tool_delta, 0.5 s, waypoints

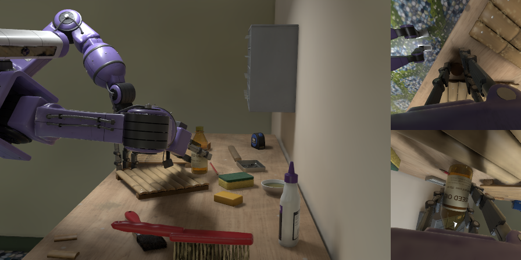R 16 342 1459, 62 47 63, -71 0 70, 52. L -241 388 1472, 0 100 0, 75 0 66, 29. Camera 413, 0 18 98, 100 0 0

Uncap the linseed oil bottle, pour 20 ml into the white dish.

R479500489500500500494 L500500501500500500517
